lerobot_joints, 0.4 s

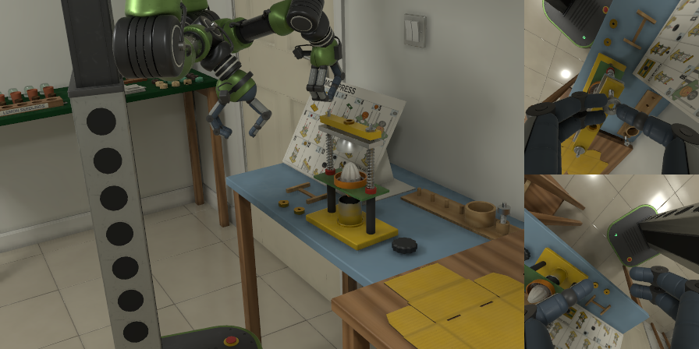R joints -69 -46 134 -40 -91 -86, 181 -161 280, 0 0 -100, -91 43 0, 42, tips 0 -30 130, 12 29 131, -12 29 131. L joints -52 11 96 -42 -102 -99, 418 -88 319, 3 -1 -100, 77 64 2, 10, tips 0 14 128, 12 -13 131, -12 -14 131. Torso joints 837. Base. Camera -57 -1525 732, 19 91 -37, 97 -23 -7
{"right_j1.pos": -68.5, "right_j2.pos": -45.9, "right_j3.pos": 134.3, "right_j4.pos": -40.0, "right_j5.pos": -91.2, "right_j6.pos": -86.2, "right_grip.pos": 33, "right_thumb_x.pos": 0.0, "right_thumb_y.pos": -29.9, "right_thumb_z.pos": 129.8, "right_index_x.pos": 11.5, "right_index_y.pos": 28.9, "right_index_z.pos": 131.0, "right_middle_x.pos": -11.5, "right_middle_y.pos": 29.0, "right_middle_z.pos": 130.9, "left_j1.pos": -51.8, "left_j2.pos": 10.6, "left_j3.pos": 96.3, "left_j4.pos": -42.2, "left_j5.pos": -102.2, "left_j6.pos": -99.2, "left_grip.pos": 8, "left_thumb_x.pos": 0.0, "left_thumb_y.pos": 14.0, "left_thumb_z.pos": 128.1, "left_index_x.pos": 11.5, "left_index_y.pos": -13.2, "left_index_z.pos": 130.8, "left_middle_x.pos": -11.5, "left_middle_y.pos": -13.6, "left_middle_z.pos": 130.9, "t1.pos": 837.3, "forward.pos": 0.0, "left.pos": 0.0, "turn_left.pos": 0.0}

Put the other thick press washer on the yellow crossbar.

{"right_j1.pos": -68.5, "right_j2.pos": -45.9, "right_j3.pos": 134.3, "right_j4.pos": -40.0, "right_j5.pos": -91.2, "right_j6.pos": -86.2, "right_grip.pos": 33, "right_thumb_x.pos": 0.0, "right_thumb_y.pos": -30.0, "right_thumb_z.pos": 129.7, "right_index_x.pos": 11.5, "right_index_y.pos": 29.0, "right_index_z.pos": 130.9, "right_middle_x.pos": -11.5, "right_middle_y.pos": 29.1, "right_middle_z.pos": 130.8, "left_j1.pos": -51.8, "left_j2.pos": 10.2, "left_j3.pos": 93.4, "left_j4.pos": -41.9, "left_j5.pos": -99.8, "left_j6.pos": -97.0, "left_grip.pos": 0, "left_thumb_x.pos": 0.0, "left_thumb_y.pos": 11.9, "left_thumb_z.pos": 127.0, "left_index_x.pos": 11.5, "left_index_y.pos": -11.0, "left_index_z.pos": 129.6, "left_middle_x.pos": -11.5, "left_middle_y.pos": -11.0, "left_middle_z.pos": 129.8, "t1.pos": 837.4, "forward.pos": 0.0, "left.pos": 0.0, "turn_left.pos": 0.0}
